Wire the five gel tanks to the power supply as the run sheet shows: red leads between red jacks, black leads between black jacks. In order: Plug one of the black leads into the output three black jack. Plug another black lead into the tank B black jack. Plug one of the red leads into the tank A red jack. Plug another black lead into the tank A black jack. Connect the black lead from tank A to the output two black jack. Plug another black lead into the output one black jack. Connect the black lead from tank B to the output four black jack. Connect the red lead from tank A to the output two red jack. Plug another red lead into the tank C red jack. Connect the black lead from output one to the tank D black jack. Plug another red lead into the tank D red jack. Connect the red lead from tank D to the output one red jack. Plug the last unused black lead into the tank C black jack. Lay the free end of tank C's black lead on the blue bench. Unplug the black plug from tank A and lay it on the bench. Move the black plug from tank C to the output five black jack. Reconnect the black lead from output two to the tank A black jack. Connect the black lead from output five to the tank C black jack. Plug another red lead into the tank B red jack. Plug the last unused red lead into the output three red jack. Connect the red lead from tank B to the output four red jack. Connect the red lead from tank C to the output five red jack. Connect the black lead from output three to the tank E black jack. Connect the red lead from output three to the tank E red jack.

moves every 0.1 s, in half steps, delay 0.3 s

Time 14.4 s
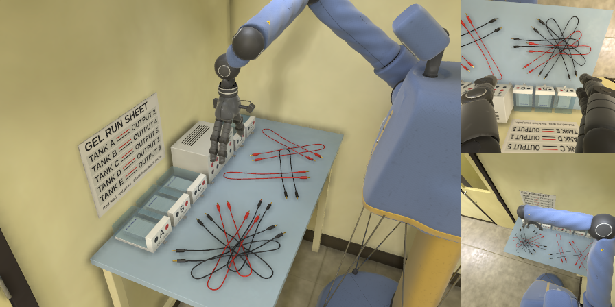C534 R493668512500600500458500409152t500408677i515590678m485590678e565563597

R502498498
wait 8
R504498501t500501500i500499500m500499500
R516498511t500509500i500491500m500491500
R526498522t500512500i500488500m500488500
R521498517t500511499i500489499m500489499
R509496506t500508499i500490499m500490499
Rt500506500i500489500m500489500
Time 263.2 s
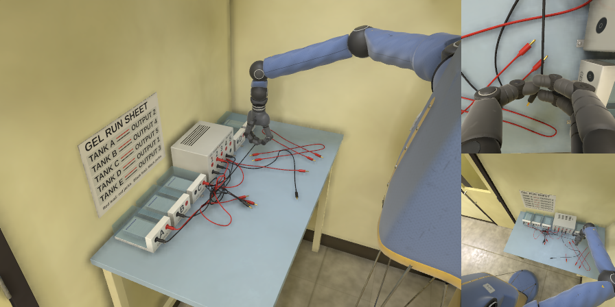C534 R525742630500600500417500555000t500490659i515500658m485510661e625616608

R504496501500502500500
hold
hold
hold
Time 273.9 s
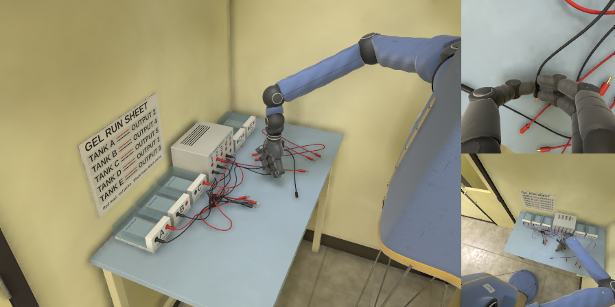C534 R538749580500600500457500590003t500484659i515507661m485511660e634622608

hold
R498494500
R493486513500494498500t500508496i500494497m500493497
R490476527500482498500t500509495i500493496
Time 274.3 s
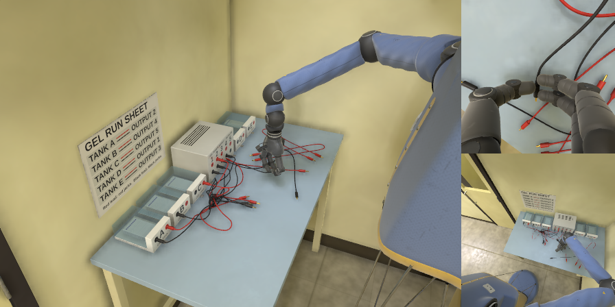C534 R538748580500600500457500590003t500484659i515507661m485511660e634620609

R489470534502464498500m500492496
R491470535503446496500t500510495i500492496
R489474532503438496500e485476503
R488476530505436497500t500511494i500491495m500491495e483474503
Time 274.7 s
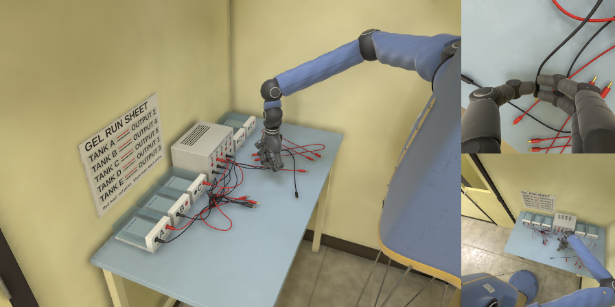C534 R536744585501600501448500585002t500484659i515507661m485511661e633619609

R490482529505436497500
R490486527505438497500
R488492526504438499500
R487496526506436499500
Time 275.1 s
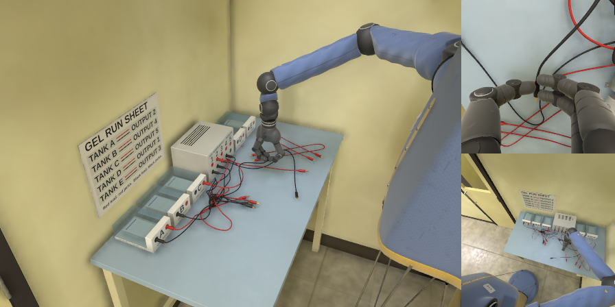C534 R534739592502600504414500551002t500484660i515507661m485510661e631614610

R488498526506436501500e496488501
R488498526506438501500e500486502
R487498526506438501500e504492501
R488500526504438501500e506494501
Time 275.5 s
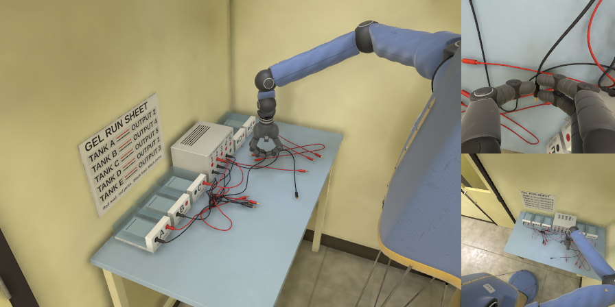C534 R531739599500600508400500504002t500484660i515507661m485510661e629611610

R486500528504436503500e510494502
R486500530505436503500e512496502
R485498532505436503500e510494502
R483500533503438505500e508494502
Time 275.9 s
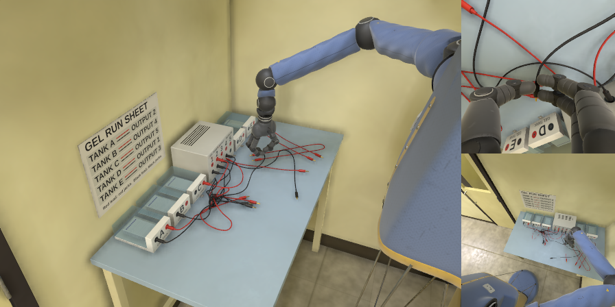C534 R528739606495599510410500457002t500484660i515507661m485510661e629608610

R478504538503442505500e502496500
R473506543503448505500e486496499
R466508544502468502500e470502496
R463510543
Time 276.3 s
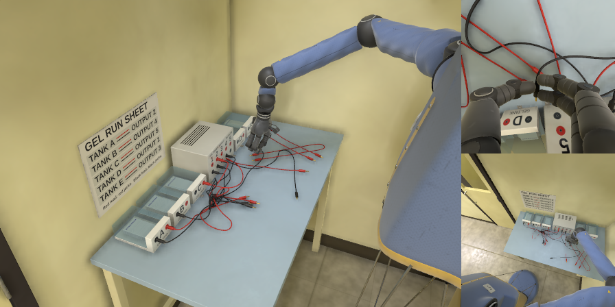C534 R524740614489599508440500420002t500484660i515507661m485510661e631606611

R468512545
R477510544
R488502538
R495498525
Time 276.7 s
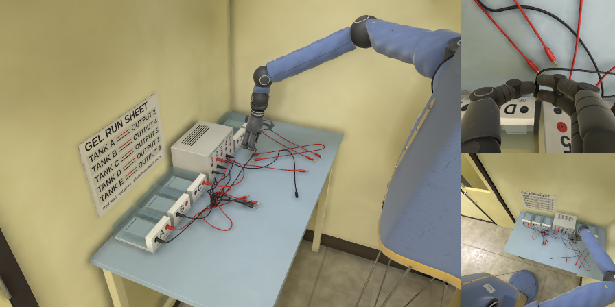C534 R516743624486599506457499410002t500484660i515507661m485510661e625606610

R501496515
R503496505
hold
hold
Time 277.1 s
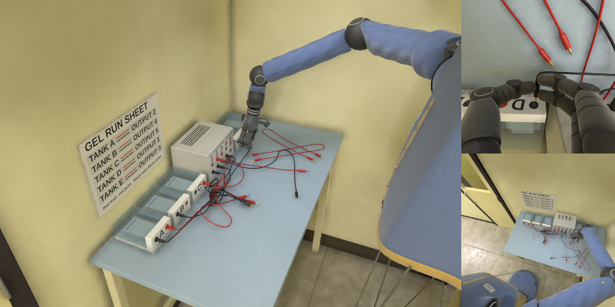C534 R513745632486599506457499410002t500484660i515507661m485511661e621608609

hold
R503496505
R503496507
hold
R505496503
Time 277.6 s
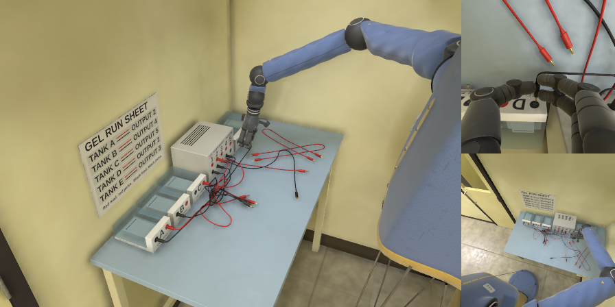C534 R513745632486599506457500410002t500485660i515508661m485511661e621608609

R505496503
hold
hold
R503494505500496498500
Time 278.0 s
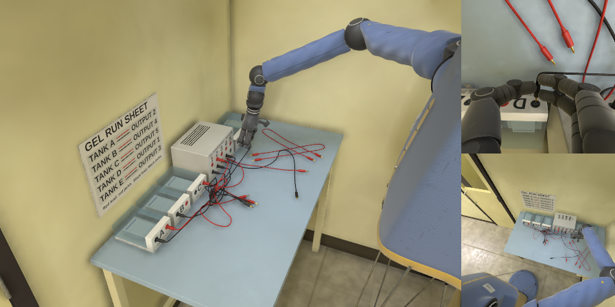C534 R512745633486599506457500410002t500485660i515509662m485511661e620608609

R500494508499492496500
R498494510499494496500
R496494507
R495494505502498498500
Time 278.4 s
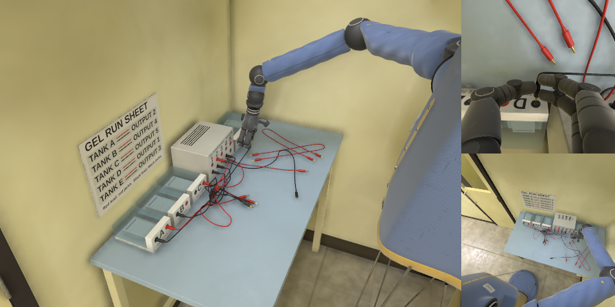C534 R512745633486599506457500409002t500486660i515509662m485512661e620608609

R495494505
R494494507
R494494507
R492494509
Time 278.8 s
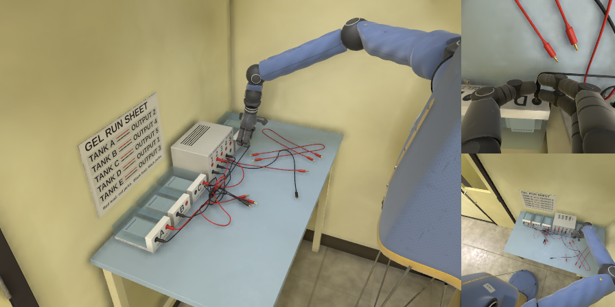C534 R511745634488599505460500408002t500486660i515509662m485512662e617608608

R490496508
R493496507500500500500
R490494508
R488494510
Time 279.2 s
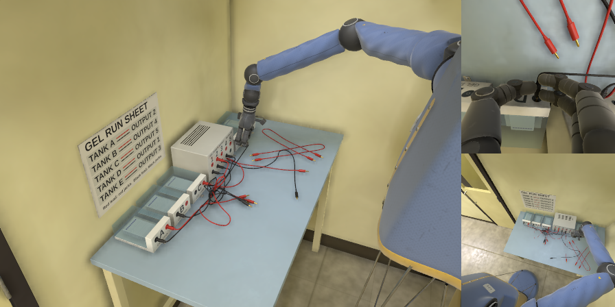C534 R509744635488599506460500408002t500486659i515509662m485512662e614608607

R488494510
hold
R499494504
R504494501
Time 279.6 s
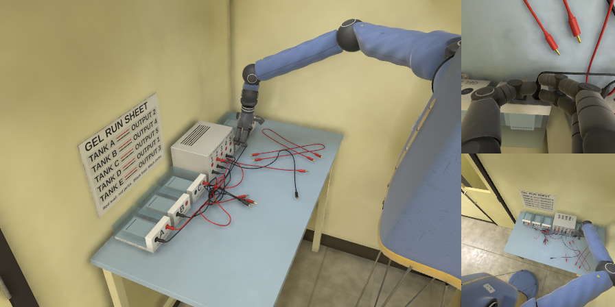C534 R507745636488599505460500408002t500486659i515510662m485512662e612609607

R508494500
R508494500
hold
hold
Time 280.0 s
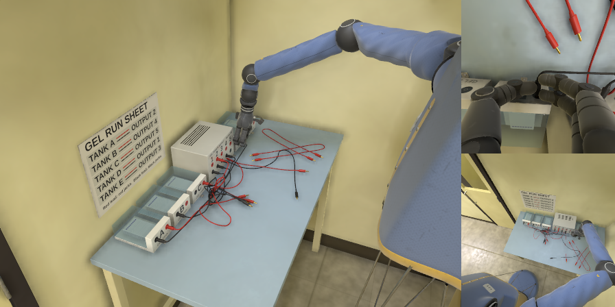C534 R507745636488599505461500408002t500486659i515510662m485512662e612609607

hold
hold
R500496498
hold
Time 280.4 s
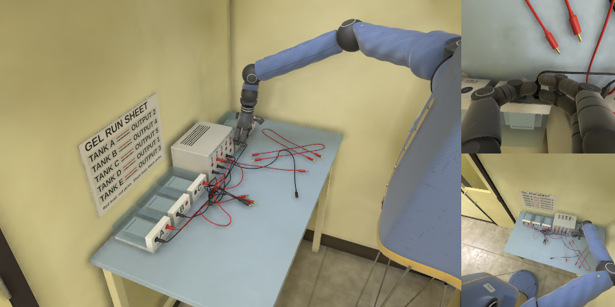C534 R507745636488599505460500408002t500486659i515510662m485512662e613609607

hold
hold
R500496498
hold
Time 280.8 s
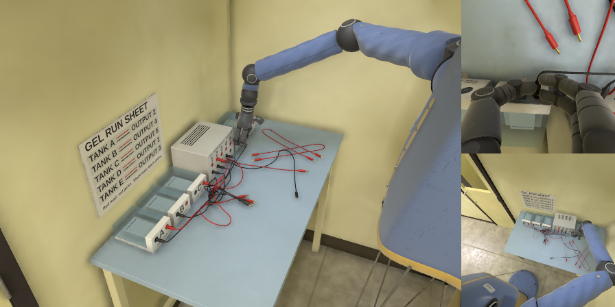C534 R507745636488599505460500408002t500486659i515510662m485512662e613609607

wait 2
Rm500489494
Rt500506496i500493495m500493496
Rt500499499i500502497m500501498
Rt500494500i500509498m500506498
Rt500493500i500509498m500507498
Rt500495500i500508499m500506500
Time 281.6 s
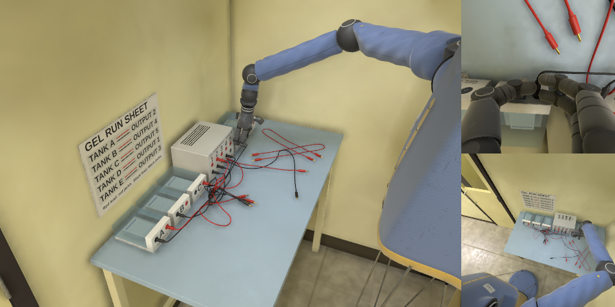C534 R507745636488599505460500408003t500486659i515510662m485512661e612609607

Rm500503501
Ri500501500
hold
hold
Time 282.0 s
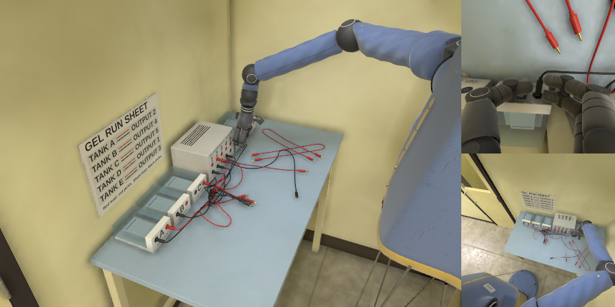C534 R507745636488599505460500408017t500480659i515519660m485519660e612609607

R501494496
R505488497498500498500
R511480496499500496500
R513482495498498491500
R516490491495498487500
R515500489495500487500
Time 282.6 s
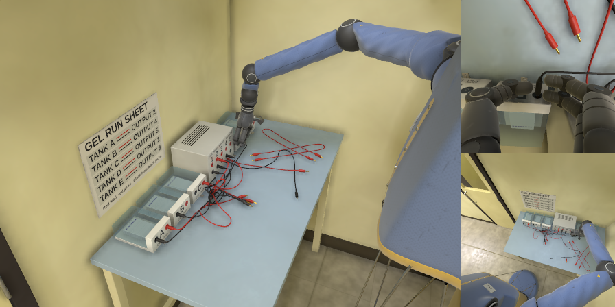C534 R507744636489599505460500408018t500479659i515520660m485520660e612608607

R514506491496500489500
R508510491496500491500
R505512497
hold
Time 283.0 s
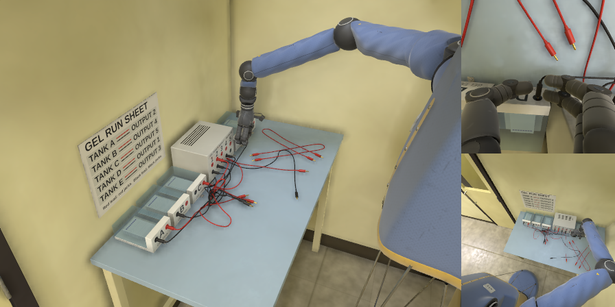C534 R511742635496600502461500408018t500479659i515520660m485520660e609607606

R501500496
hold
hold
hold
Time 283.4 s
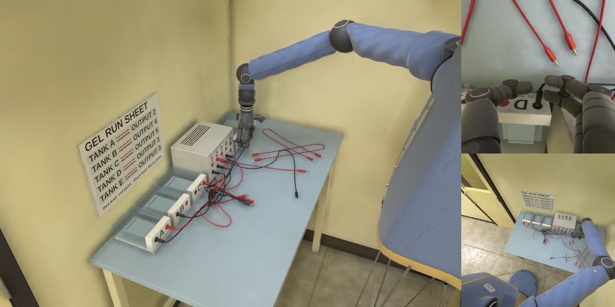C534 R512745634500600500461500408018t500479659i515520660m485520660e606609605

hold
hold
R502494498
hold
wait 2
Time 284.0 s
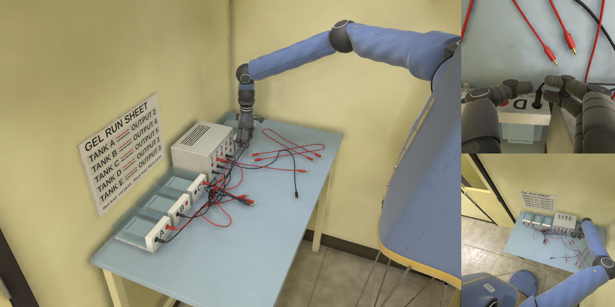C534 R512745634500600500461500408018t500479659i515520660m485520660e605609605

Rt500505500i500496500m500495499
R498496498
Rt500505500i500495500m500495500
Rt500503500i500495500m500501500
Rt500503500i500495500m500501500
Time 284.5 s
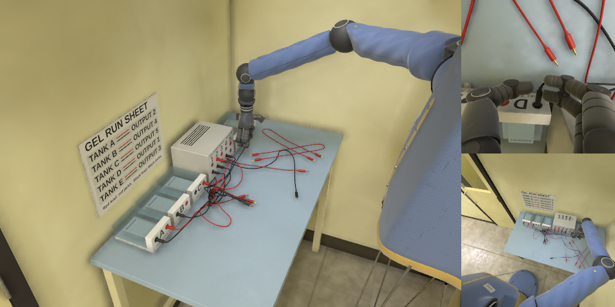C534 R512745634500600500461500408013t500482659i515518660m485517660e606609605

Rt500503500i500495500
Rt500504500i500495500
Rt500504500i500495500
Rt500504500
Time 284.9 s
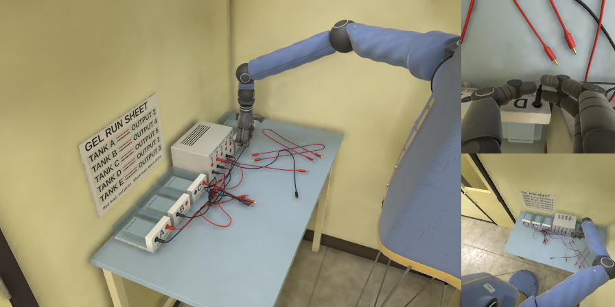C534 R512745634500600500461500408006t500486659i515512660m485517660e605609605

R496496497t500499499i500500499m500498499
R494496501t500502498i500498499m500495499
R491498502t500503498m500495499
R491496502i500497499m500495498
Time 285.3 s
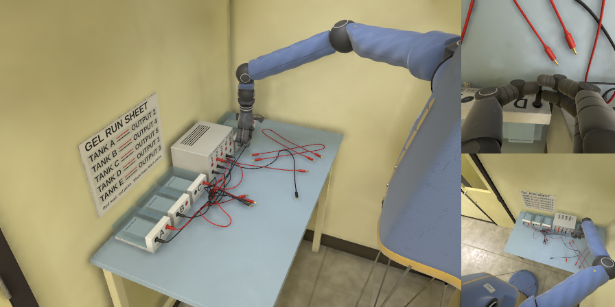C534 R511745635500600500461500408000t500491659i515507660m485517660e605609605

R487496503t500503498m500494498
R485496505t500504498i500498499
R482496507i500497498m500493497
R480496508
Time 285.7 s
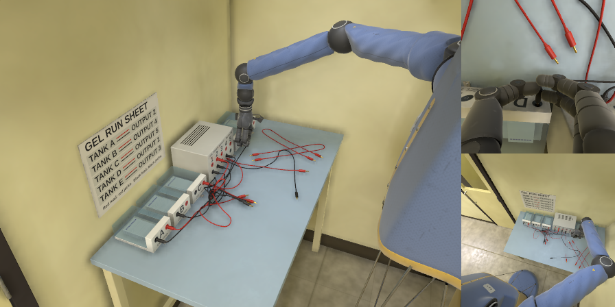C534 R511745635501600500461500408000t500491658i515506659m485516660e604609604

R487496503
R494494499
R498494498
R501494496
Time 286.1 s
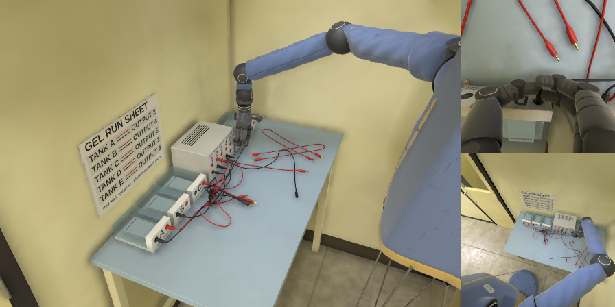C534 R510745636501600500461500408000t500491658i515505658m485516660e601610603

hold
hold
R501494496
hold
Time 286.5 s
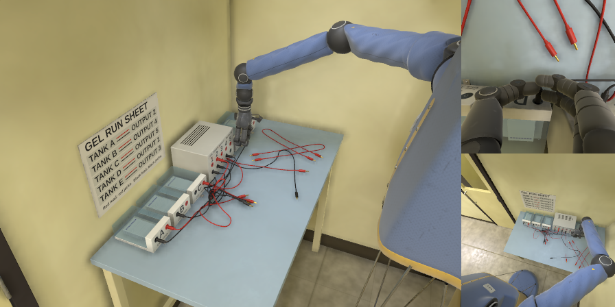C534 R510745635500600500461500408000t500491658i515505658m485516660e603609604

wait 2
Ri500498499m500494497
Rt500502499i500499500m500497499
Rt500499500i500501500m500501500
Rt500498500i500502500m500502500
Rt500496500i500503500m500504500
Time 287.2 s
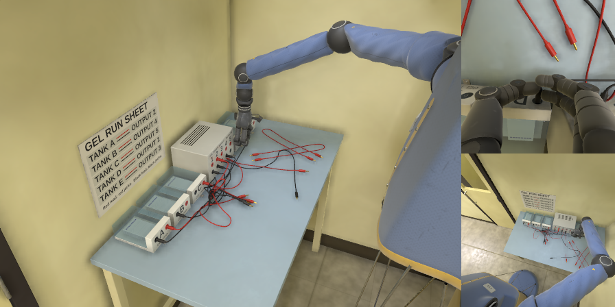C534 R510745635500600500461500408000t500491658i515505659m485516661e603609604

Rt500491500i500510500m500507500
Rt500491501i500512501m500505500
Rm500501499
Rt500497500i500505501m500497499
hold
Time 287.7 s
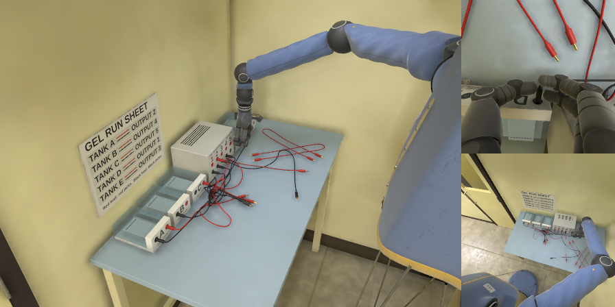C534 R510745635500600500461500408009t500485658i515511659m485521661e603609604

Rt500499500
R505482497m500499500
R507460495
R516438491500488500500
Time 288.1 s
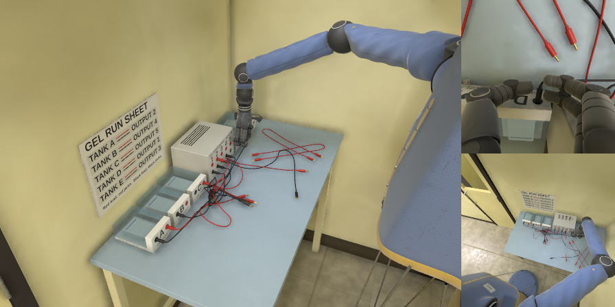C534 R510745635500600500461500408016t500480658i515518660m485520660e603609604

R528424481498470500500
R551430472496452501500
R574456458494438501500e570460518
R566500465492434498500
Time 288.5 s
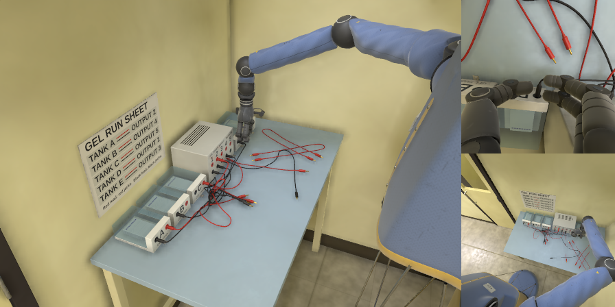C534 R512735634500600500467500405016t500480659i515518660m485519660e608605606

R533546478492440498500
R511570484494454499500
R511568488498472500500
R512552490500486500500
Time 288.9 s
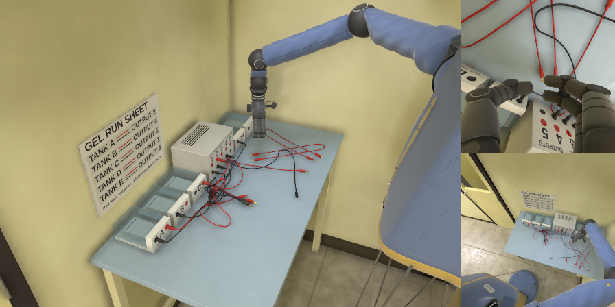C534 R525730627500600496513496401016t500480659i515518660m485519660e621596610

R514536493
R507518493
R503504496
hold
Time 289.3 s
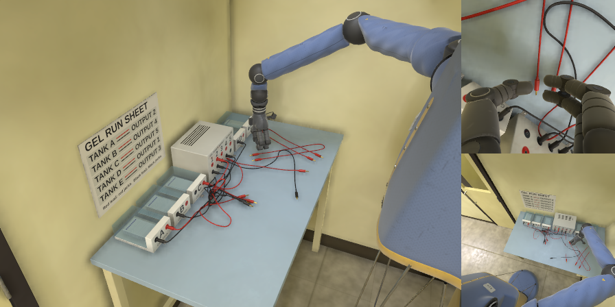C534 R527745626502600494531494405016t500480659i515518660m485519660e618602609

hold
hold
hold
R503496496
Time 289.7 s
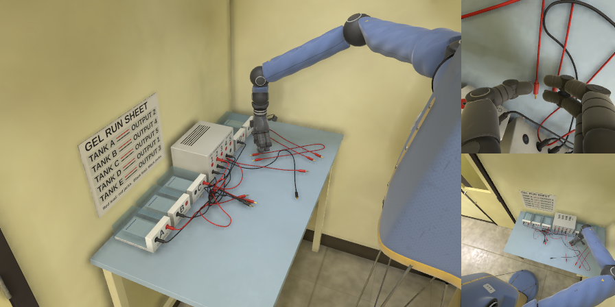C534 R528747626502600495531494405016t500480659i515518660m485519660e618604609

hold
hold
hold
hold
R499496496
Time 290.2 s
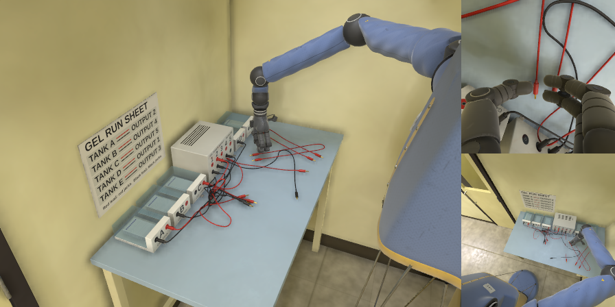C534 R528747625502600495531494405016t500480659i515518660m485519660e619604609

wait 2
R498518498500498500500
R498536498498496502500
R496538497
R498526500
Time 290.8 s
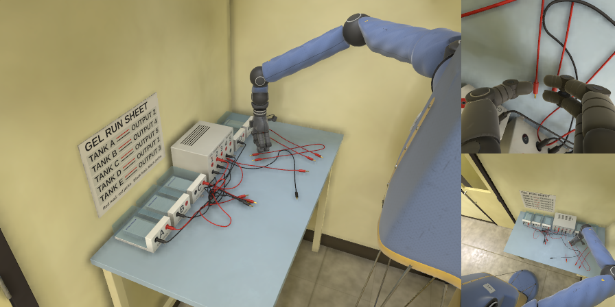C534 R527747625502600495531494405016t500480659i515518660m485519660e618604609

R501514496
R501500496502500500500e486500497
Re486500497
hold
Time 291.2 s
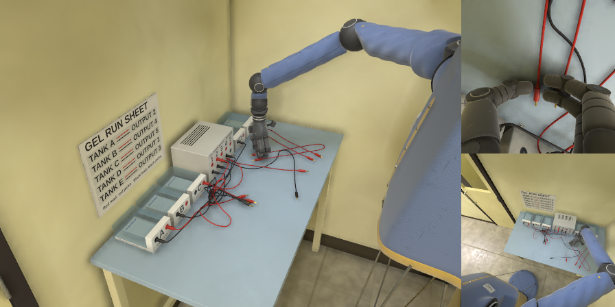C534 R527755625502600493533493406016t500480659i515518660m485519660e615609607

Rm500500501
hold
hold
Rt500505500i500496500m500495500
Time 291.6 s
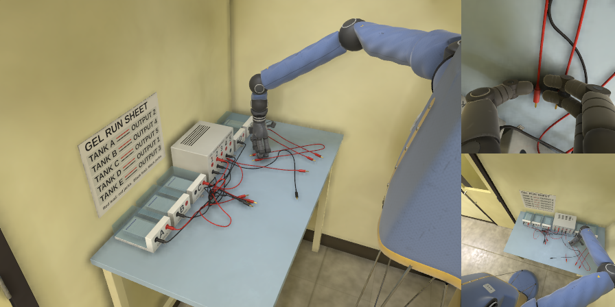C534 R527755625502600494533493406016t500480658i515518660m485519660e615608607

hold
Ri500495500m500495500
Rt500503500i500495500m500495500
Rt500503500i500496500m500495500
Rt500503500i500495500m500495500
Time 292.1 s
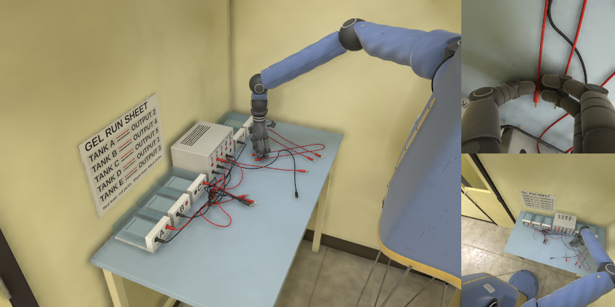C534 R527755625502600493533493406009t500484658i515515660m485516660e615608607

Rt500499499i500495500m500501500
Rt500501499i500499500m500499500
Rt500503498i500499499m500497499
Rt500506497i500498498m500495498
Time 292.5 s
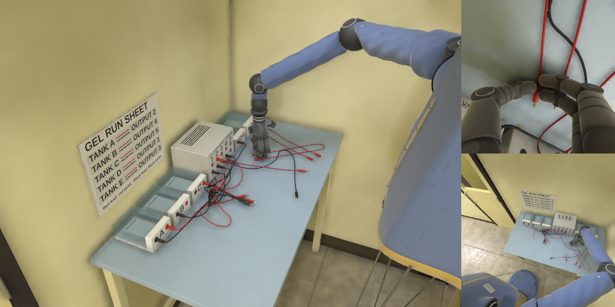C534 R527755625501600493533493406003t500486659i515510660m485512660e615608607

R502492498t500506497
R503478496t500506497
R501462496i500498499
R501454496
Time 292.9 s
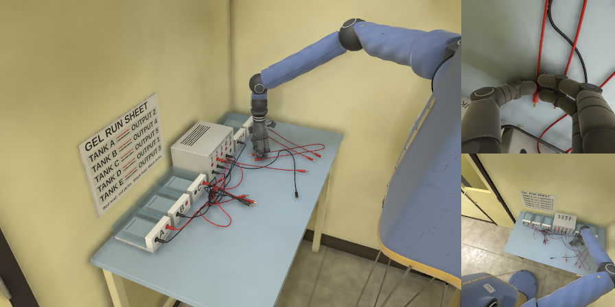C534 R527755625502600493533493406002t500486659i515509659m485512660e615608607

R500460498t500506497i500498499m500494498
hold
hold
hold
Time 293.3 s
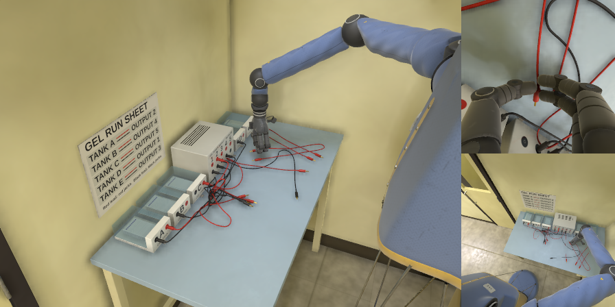C534 R527748625501600494533494406001t500486659i515508659m485512660e617605609

hold
R499474504
R500448512500504500500
R502426521502520502500
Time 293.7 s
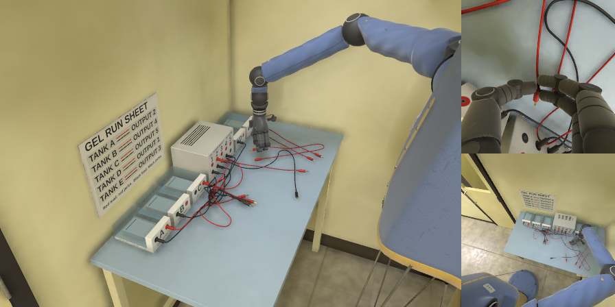C534 R527747626502600494533494406001t500486659i515508659m485512660e618604609

R506416530503538505500
R506432548503554507500e535484507
R499462563505562507500e516498503
R492514560507558506500
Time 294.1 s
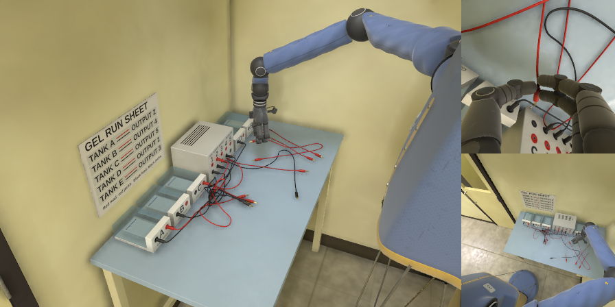C534 R527735630499600495522495403001t500486659i515508659m485512660e621600610

R487556544507550506500
R488570528505534503500
R488558518504520501500
R488540510
